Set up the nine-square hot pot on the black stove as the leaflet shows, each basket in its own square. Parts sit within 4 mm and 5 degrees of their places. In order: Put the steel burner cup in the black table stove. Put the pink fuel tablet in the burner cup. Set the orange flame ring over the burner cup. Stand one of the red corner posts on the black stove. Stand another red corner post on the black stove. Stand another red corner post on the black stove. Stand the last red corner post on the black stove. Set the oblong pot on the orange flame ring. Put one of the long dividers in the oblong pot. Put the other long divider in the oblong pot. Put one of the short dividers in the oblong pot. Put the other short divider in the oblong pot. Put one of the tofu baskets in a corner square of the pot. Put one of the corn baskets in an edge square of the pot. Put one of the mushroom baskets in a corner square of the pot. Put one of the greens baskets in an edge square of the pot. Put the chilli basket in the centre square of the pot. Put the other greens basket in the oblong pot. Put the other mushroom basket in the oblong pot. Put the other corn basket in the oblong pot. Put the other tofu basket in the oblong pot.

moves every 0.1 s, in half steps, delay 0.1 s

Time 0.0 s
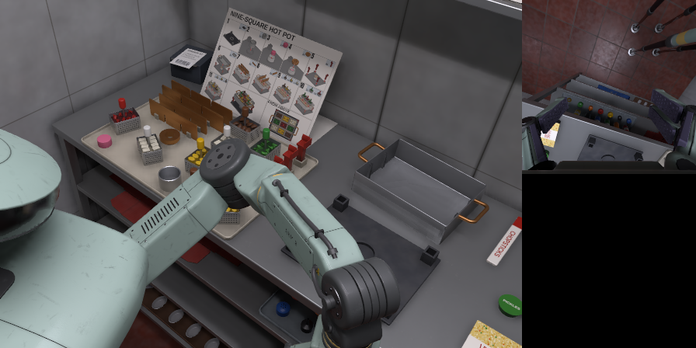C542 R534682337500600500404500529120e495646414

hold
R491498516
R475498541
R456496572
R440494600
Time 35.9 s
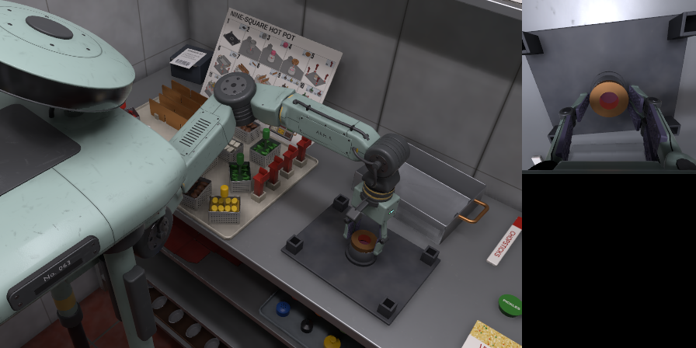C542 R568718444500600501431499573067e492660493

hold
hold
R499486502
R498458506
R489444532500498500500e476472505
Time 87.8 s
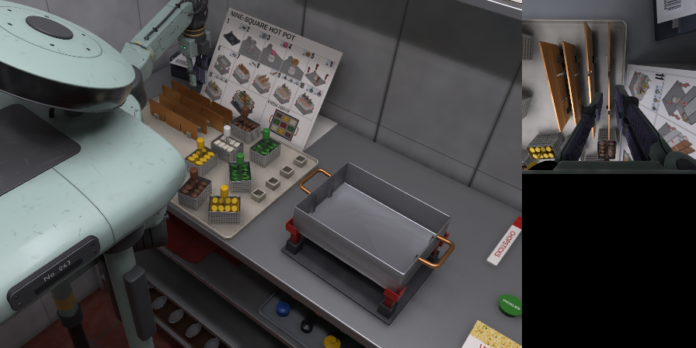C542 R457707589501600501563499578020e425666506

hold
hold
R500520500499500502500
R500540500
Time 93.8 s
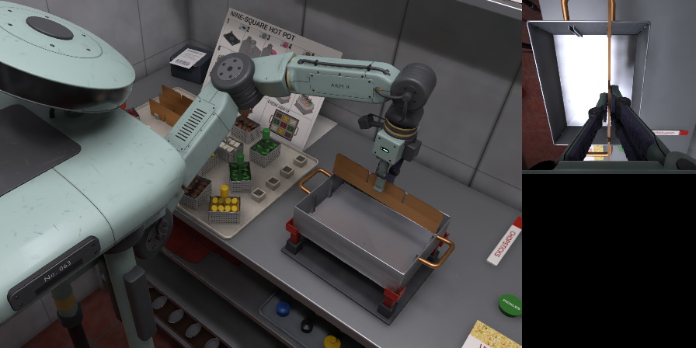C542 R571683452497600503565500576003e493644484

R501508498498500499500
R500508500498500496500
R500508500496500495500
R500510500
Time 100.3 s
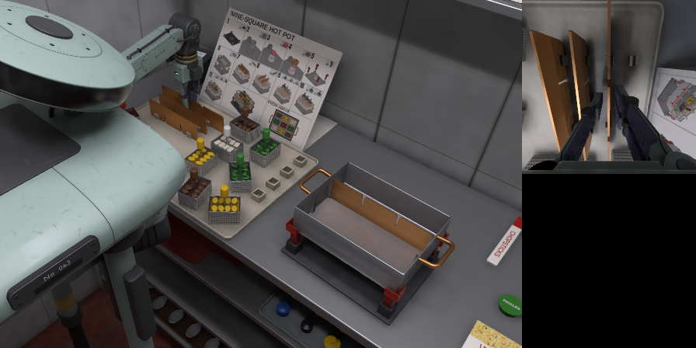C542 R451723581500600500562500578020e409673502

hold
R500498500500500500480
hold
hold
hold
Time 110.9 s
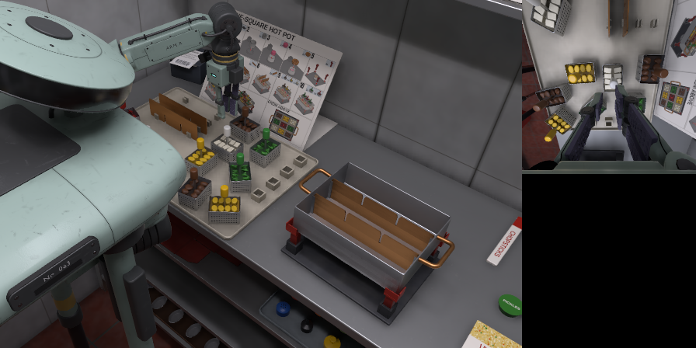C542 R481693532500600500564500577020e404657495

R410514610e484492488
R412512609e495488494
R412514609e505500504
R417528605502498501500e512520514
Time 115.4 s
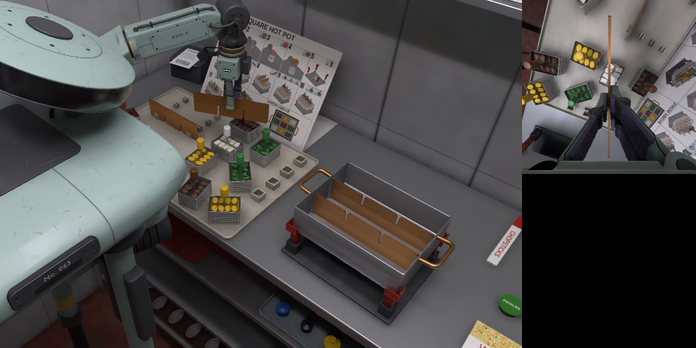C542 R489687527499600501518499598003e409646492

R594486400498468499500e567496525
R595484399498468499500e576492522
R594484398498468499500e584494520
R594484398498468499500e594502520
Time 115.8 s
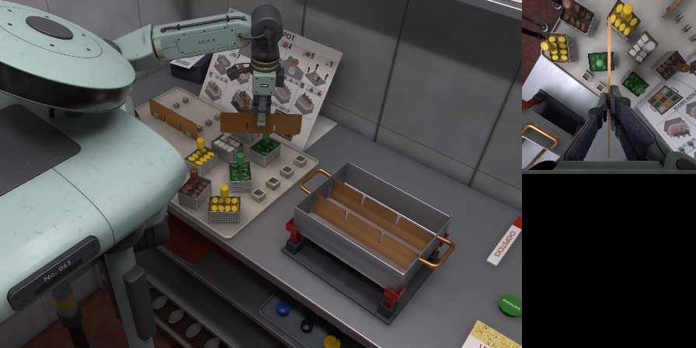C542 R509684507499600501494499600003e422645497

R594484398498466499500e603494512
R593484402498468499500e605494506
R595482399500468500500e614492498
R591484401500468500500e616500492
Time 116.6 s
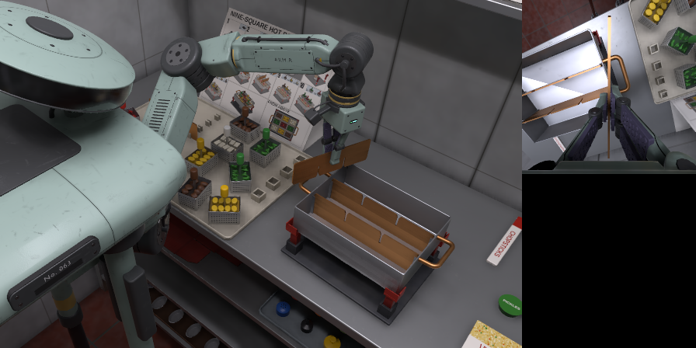C542 R548677465499600500449499586003e469642496

R594484400501468498500e613500439
R588496406501468498500e600498432
R582508409500470497500e584494430
R556528442500480497500
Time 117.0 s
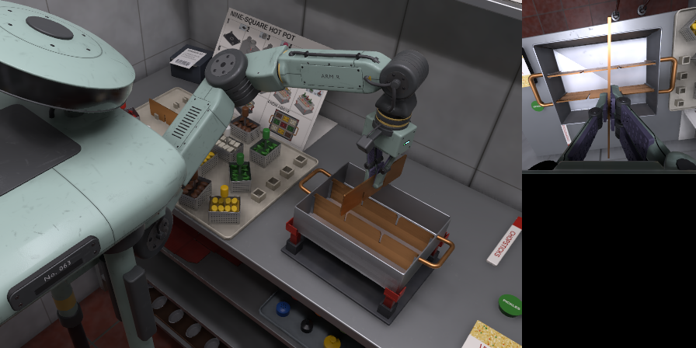C542 R568674444499600500430499572003e493642483

R526540475
R507530498
R500512503
hold
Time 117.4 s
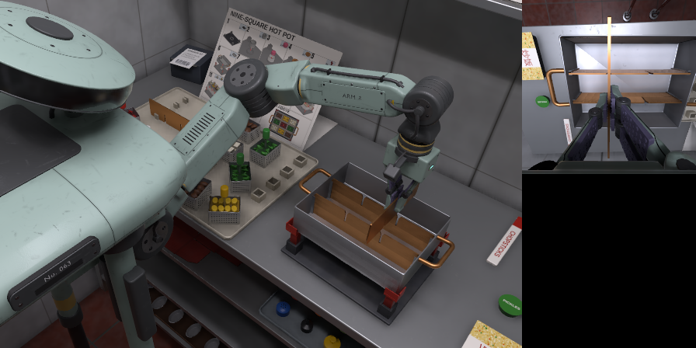C542 R576681436500600500424500565003e500643478

hold
R502504501500498500500
R503510502
R503516502
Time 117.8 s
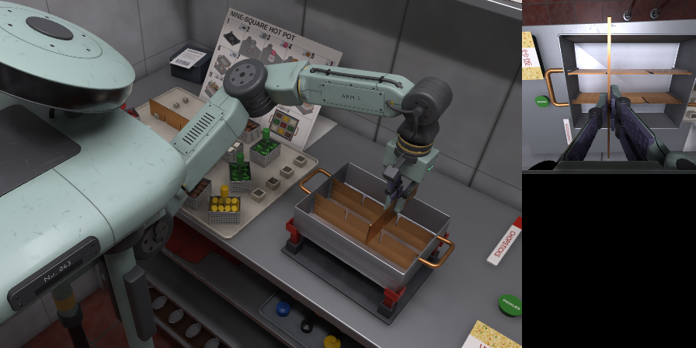C542 R576681436500600500424500565003e500644479

R502518501
R499518502
R497518500
R500520500
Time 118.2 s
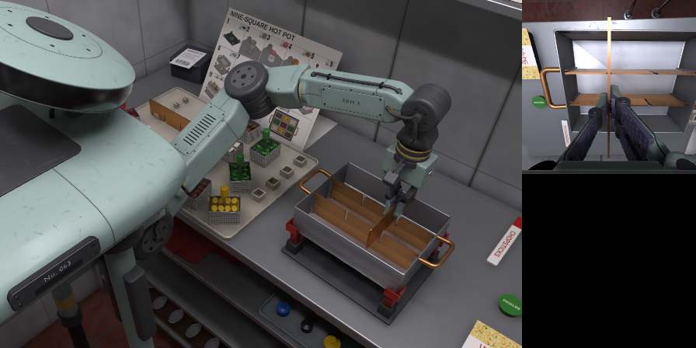C542 R576685436500600500424500565003e500646480

R500526500e499504504
R500534500
R500540500
R500544500
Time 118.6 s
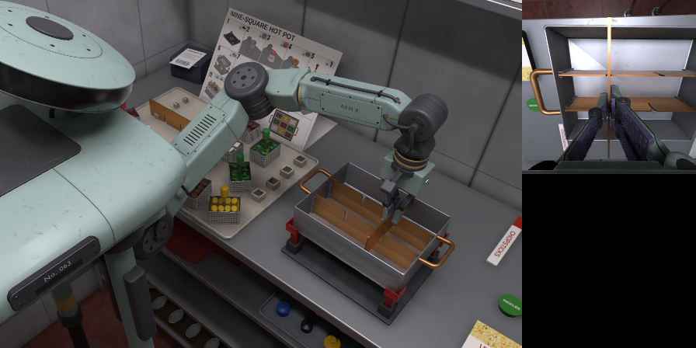C542 R576691436500600500424500565003e500647481

R500540500
R500532500
R500522500
R500510500
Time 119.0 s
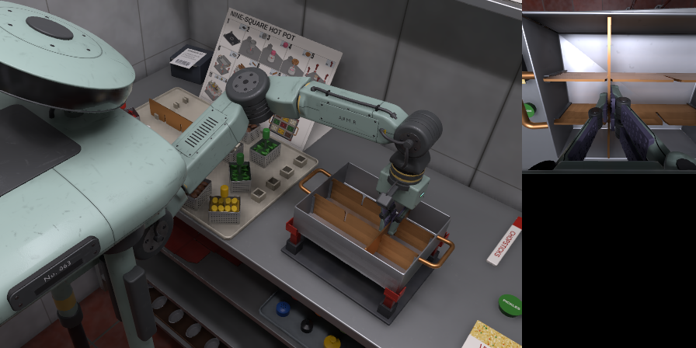C542 R576699436500600500424500565003e500652483

hold
hold
R500502500500500500514
hold
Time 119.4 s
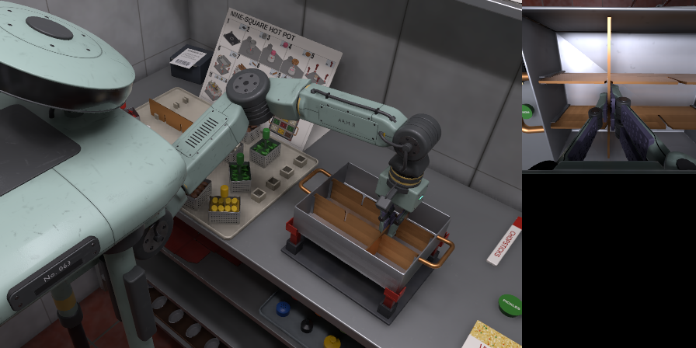C542 R576701436500600500424500565003e500652484

hold
hold
hold
hold
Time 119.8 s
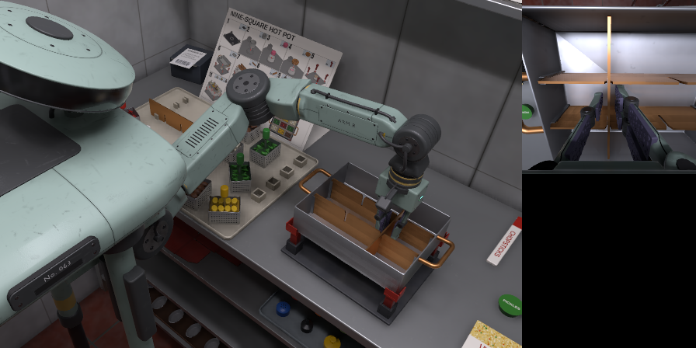C542 R576701436500600500424500565020e500652484

R500482500
R500454500e497474488
R486430512500504500500e483462492
R462414534500512500500
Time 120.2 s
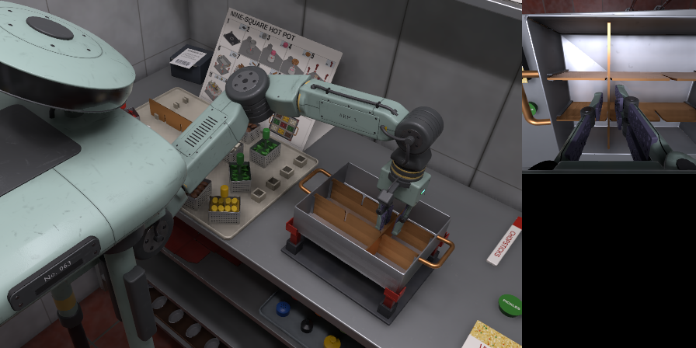C542 R576695437500600500424500565020e500650483

R437434561500520500500
R416474582500528500500
R404504596500532503500e397518571
R399512599500534503500e390524568
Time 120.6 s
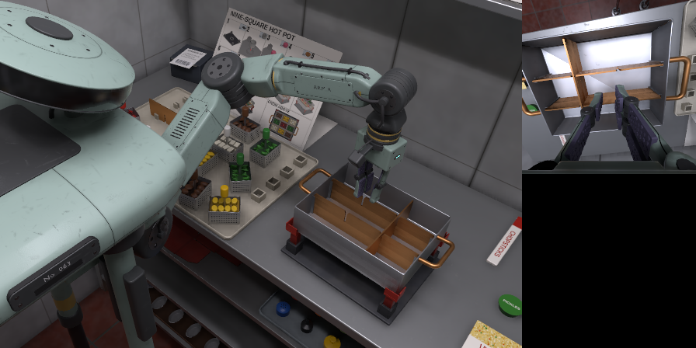C542 R562684450501600500436500576020e488646490

R399512599500534503500e389532559
R396512602499534502500e386542552
R398514601500534503500e383536540
R396514600502534501500e372518525
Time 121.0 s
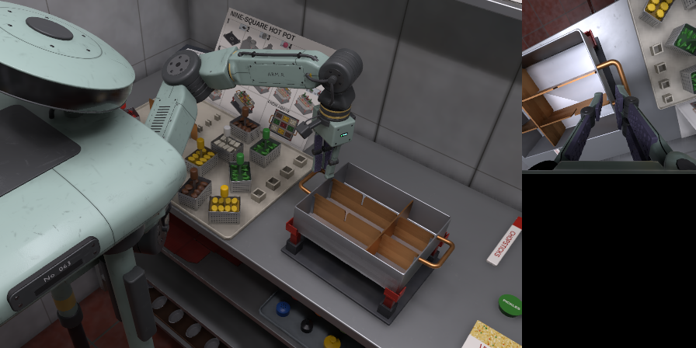C542 R540686471501600500456500590020e464653502

R397512598502534501500e367500508
R396512600500534503500e370502498
R400512598500534503500e381498486
R399512599499534502500e386508482
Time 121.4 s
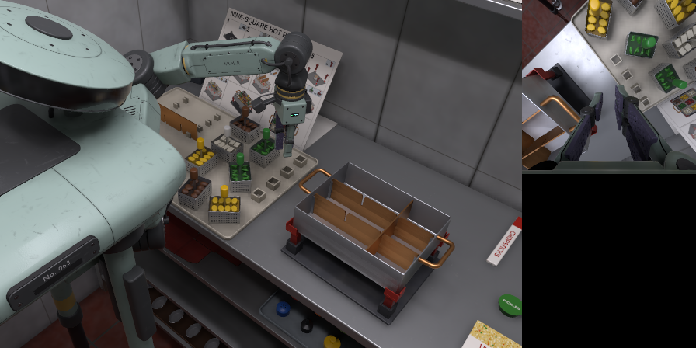C542 R519689491500600500479500598020e437655505

R399510599500534500500e393502473
R400512598502534501500e402500467
R400512598502532501500e413500466
R400510598502532501500e427512471
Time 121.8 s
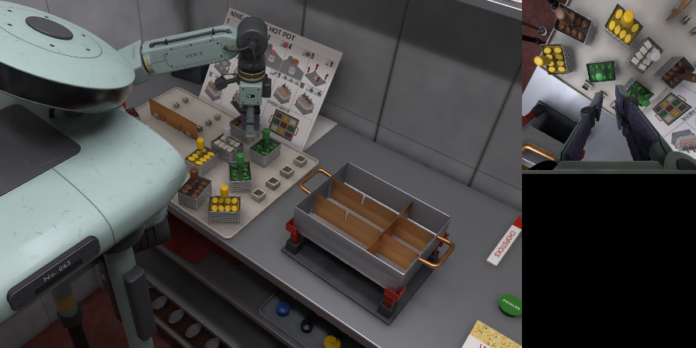C542 R497691511501600500504500600020e413656499

R398512601502534501500e435504467
R400512598502534501500e449506472
R400510598502534501500e456498472
R401510596502534501500e467498478
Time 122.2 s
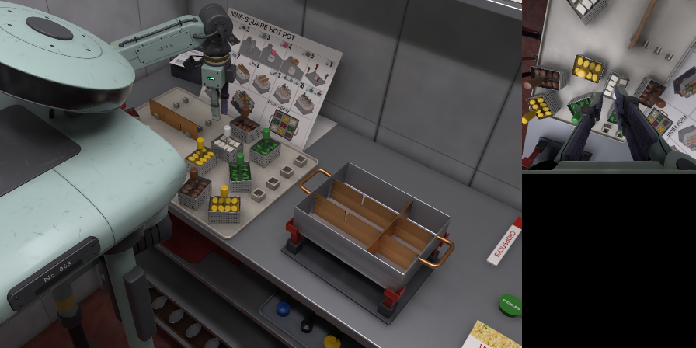C542 R475694532501600499528500596020e399658492

R400512598502534501500e475508487
R403512597502534501500e487520498
R403520597502534501500e494528505
R409534589502532501500e497528508
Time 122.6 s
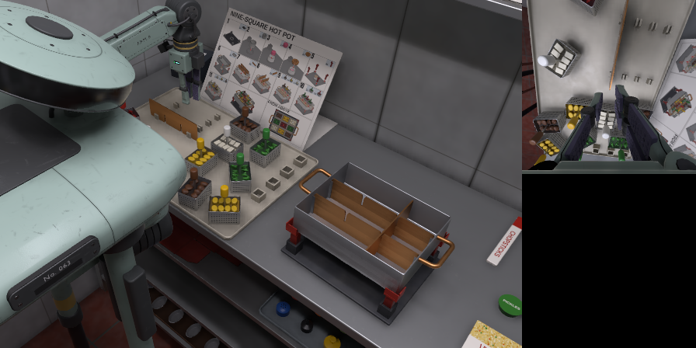C542 R454696552501600499551500586020e394660489

R434546565503524502500e497528508
R464554538e494532505
R492544514503504500500e493524502
R502524501
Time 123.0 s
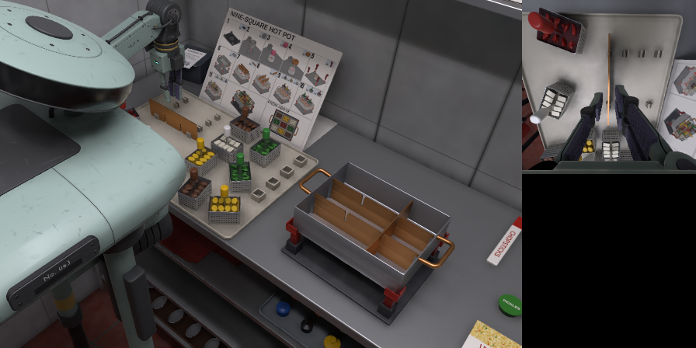C542 R441706564500600500562500579020e393666491

hold
R503500500
hold
hold
R498520499
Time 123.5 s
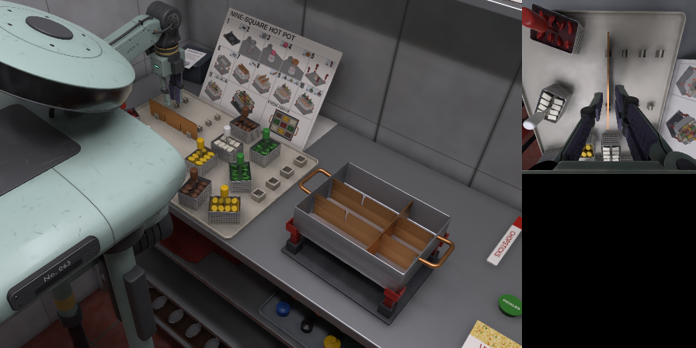C542 R442708563501600500562499578020e392668490

R498540499499500502500
R497554500
R500554500e493524500
R498550499e489520494
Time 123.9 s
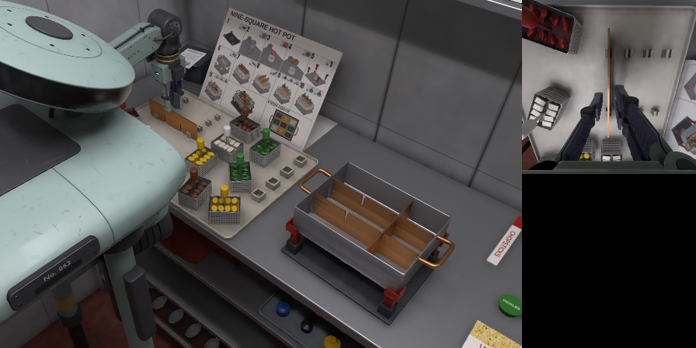C542 R441714563500600500562500578020e391672491

R498538499
R500522500
hold
hold
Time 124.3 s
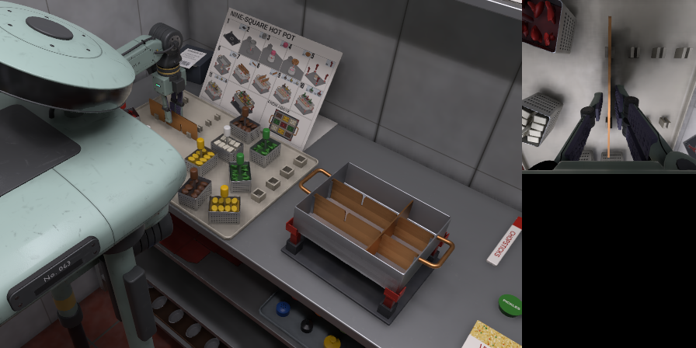C542 R441723563500600500562500578020e390675490

hold
R500500500500500500480
hold
hold
hold
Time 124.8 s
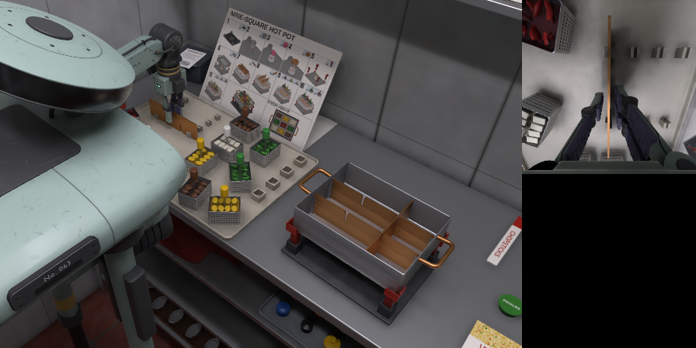C542 R441723563500600500562500578016e390675490

hold
hold
hold
hold
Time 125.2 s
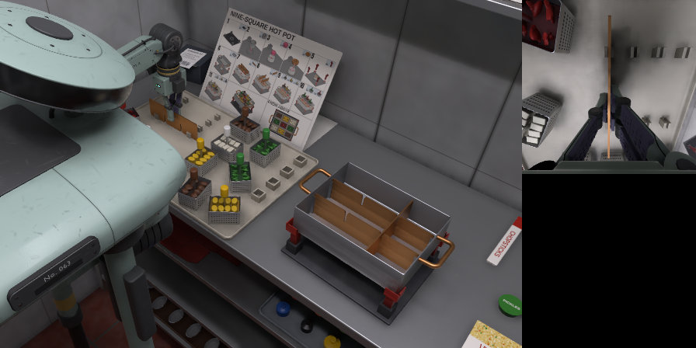C542 R441723563500600500562500578003e390675490

R500484500
R500454500
R502416497e510454497
R510388490502498501500e515436496
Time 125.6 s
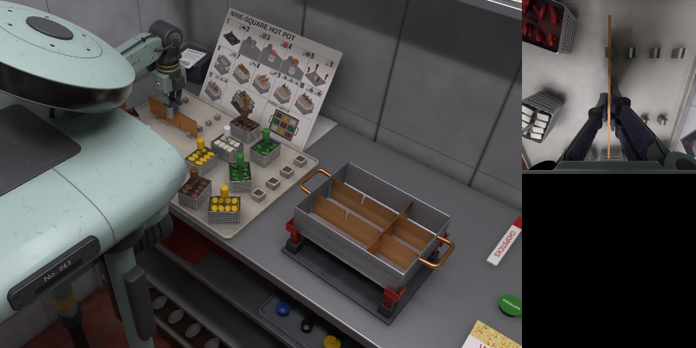C542 R441719563500600500562500578003e390674490

R527380473502490501500e518416489
R555400446500478500500e516418482
R580430422500470500500e512436481
R592460409500466500500e510458487
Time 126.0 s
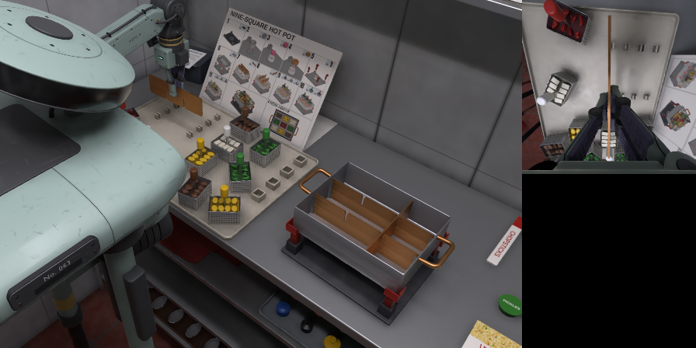C542 R447696558500600501556499583003e394658488

R596478404498464499500e511478498
R598484401497462498500e519480504
R600486402497462498500e526472505
R601486401498462499500
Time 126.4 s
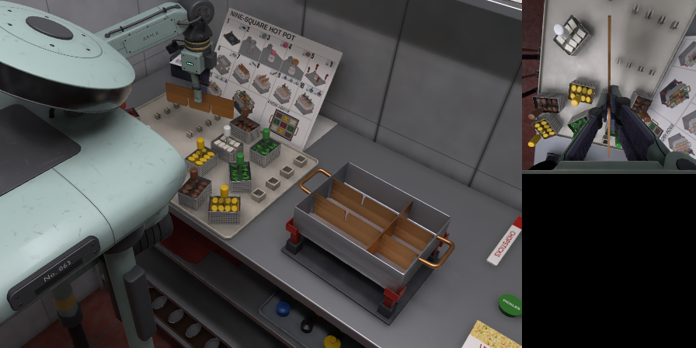C542 R467690538499600501533499594003e396651487

R601484401498462499500
R600486402498462499500e554494528
R600486402498462499500e565502536
R600486402498462499500e573502537
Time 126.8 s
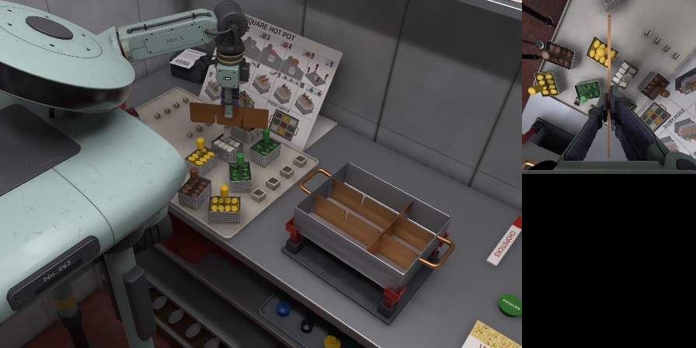C542 R489687518499600501505499600003e405645490

R601484401498462499500e584498535
R601484401498462499500e591494528
R597486403498464499500e599494524
R600484400498462499500e610496520
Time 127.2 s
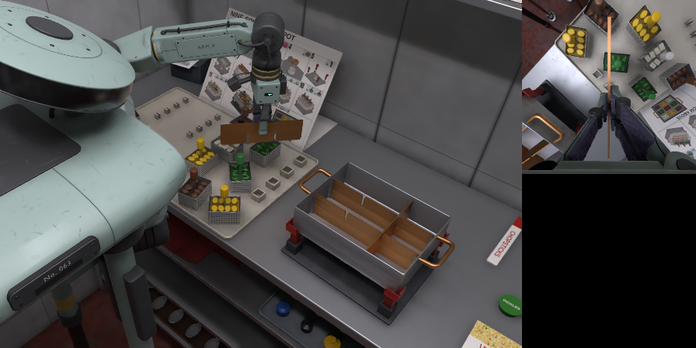C542 R510684498499600501478499598003e423644497

R599484404498462499500e616500514
R600484402500462500500e625502506
R599486404501464498500e627506497
R599486404500464497500e624496480
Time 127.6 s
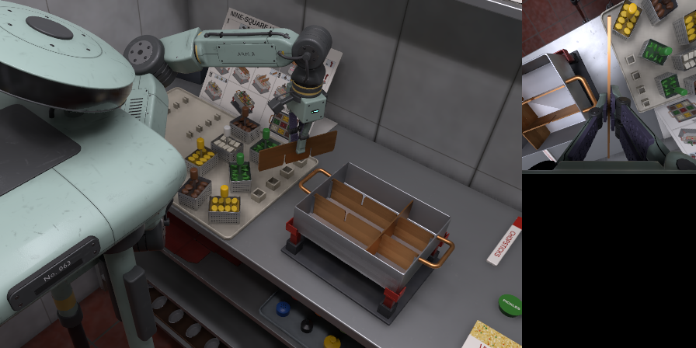C542 R531680477498600500452499588003e448643500

R599484404500462497500e624496470
R596484404500462497500e618494458
R578500421500470497500e589494461
R553520449498480499500
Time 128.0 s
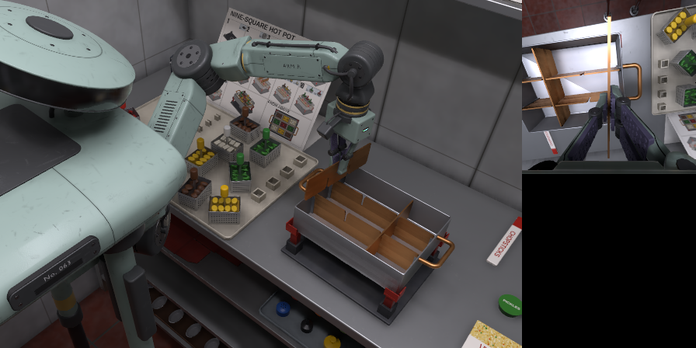C542 R552677457499600500431499572003e474642494

R523526480
R508516496
R502502501501500498500
hold
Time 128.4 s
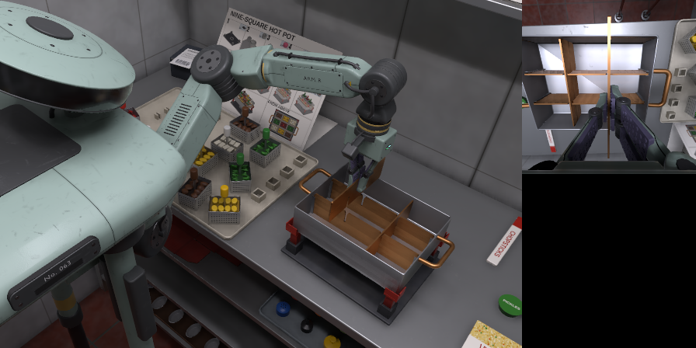C542 R559681450499600500424500566003e482643491

hold
R500506503500498500500
R503512502
R503516502
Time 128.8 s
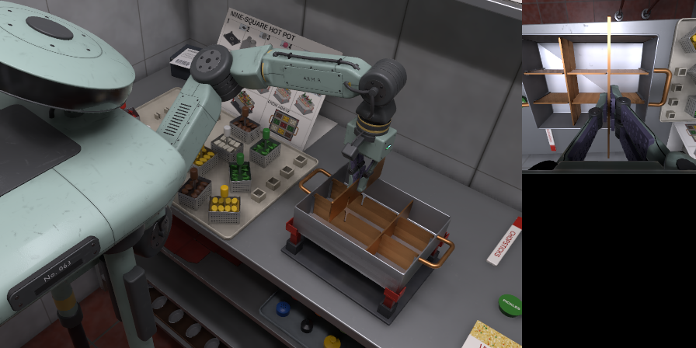C542 R559681451499600500424499565003e482643491

R502516501
R499516502
R500518500
R500522500
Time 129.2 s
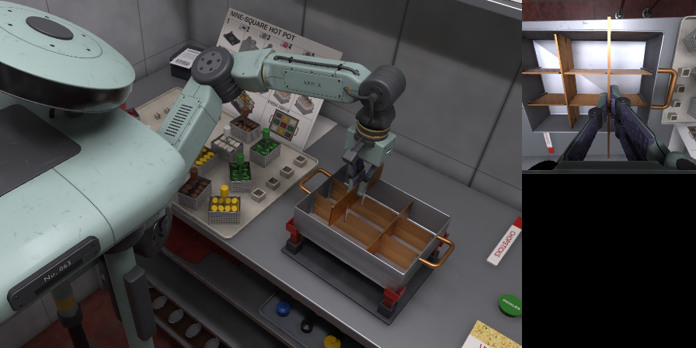C542 R559685451499600500424499565003e482645492

R500524500
R500534500e495508506
R500540500
R500544500
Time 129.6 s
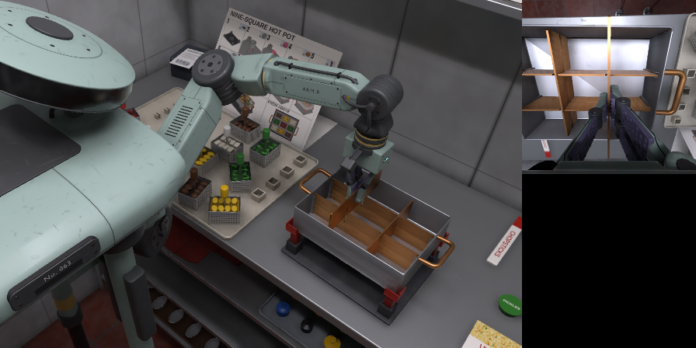C542 R559691451499600500424499565003e482647493

R500542500
R500534500
R500522500
R500510500
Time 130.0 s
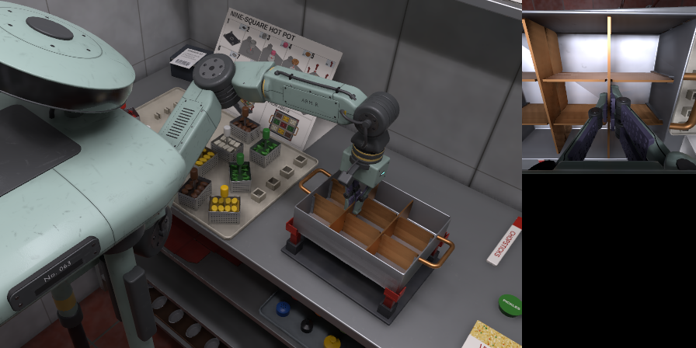C542 R559700451499600500424499565003e482651495

hold
hold
R500500500500500500532
hold
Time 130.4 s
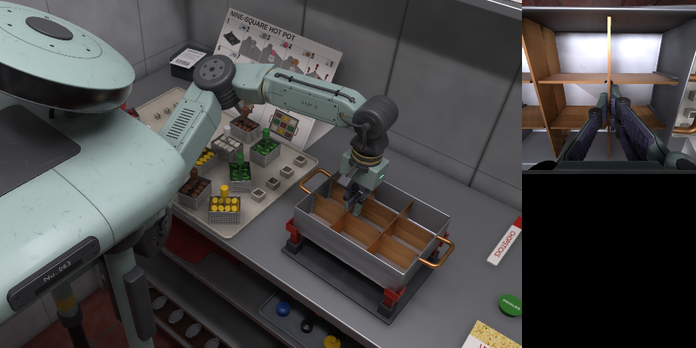C542 R559701451499600500424499565003e482651495

hold
hold
hold
hold
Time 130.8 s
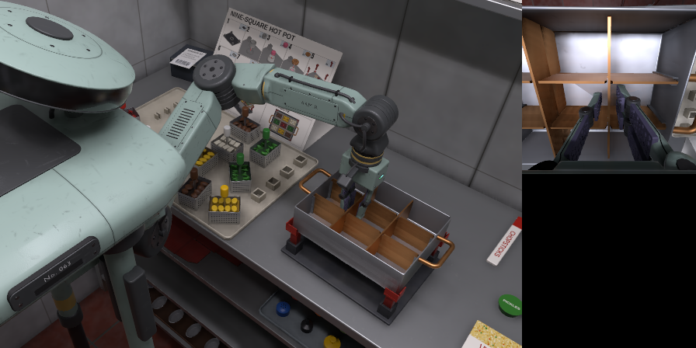C542 R559701451499600500424499565028e482651495

hold
R500484500
R500456500
R488430513e480468493
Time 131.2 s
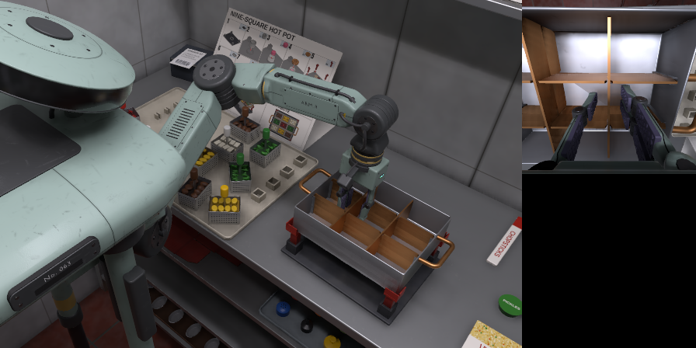C542 R559700451499600500424499565038e482651495

R467416535e458462499
R442436564e431480519
R424476586e408506536
R413506600e393522543
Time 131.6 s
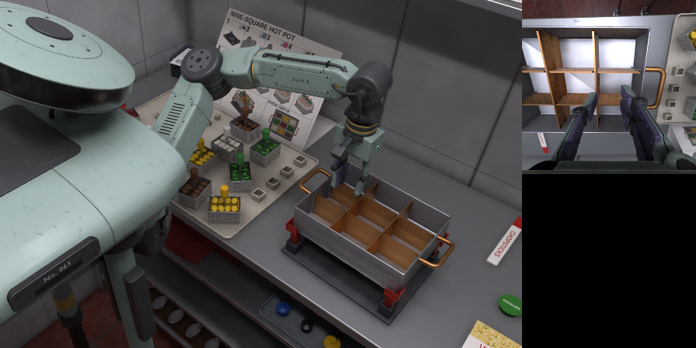C542 R553685458500600500424500565038e474645495

R409514602e390530538
R408516604502498501500e390532530
R410516600e394534521
R408516604e398534514
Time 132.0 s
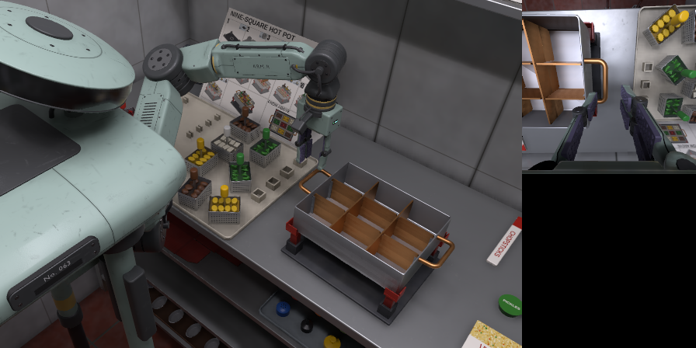C542 R534686478500600500423500564038e451651503

R410514600499500502500e400528503
R410514600e398504486
R408514604e402504482
R409514602502498501500e414504478
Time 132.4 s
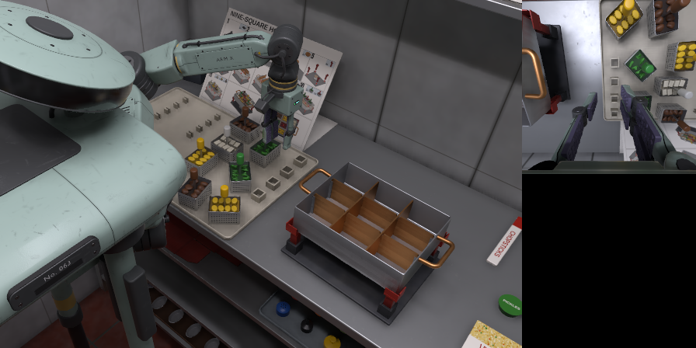C542 R515689499500600500423501564038e429656503

R412514599e422498474
R412514599e433502475
R412512599e446514482
R429518582e462524491
